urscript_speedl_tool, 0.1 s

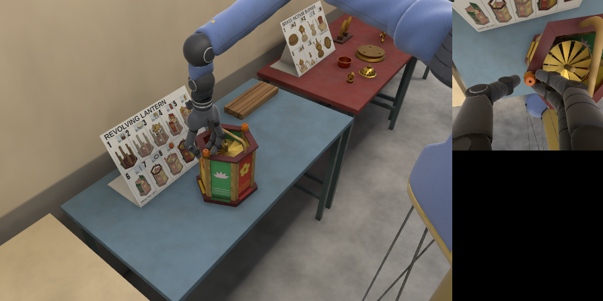R -73 832 972, 0 100 1, 81 0 59, 27, tips 0 -26 177, 15 24 178, -15 24 178. Base. Camera 1078, 0 65 76, 100 0 0

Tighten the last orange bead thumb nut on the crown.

speedl(in_tool([-0.006, 0.005, 0.003, -0.02, -0.04, -1.82]), a=5)
rq_move(210)
set_thumb([0.000, 0.000, 0.000])
set_index([0.000, 0.000, 0.000])
set_middle([0.000, 0.000, 0.000])
set_base([0.000, 0.000, 0.00])
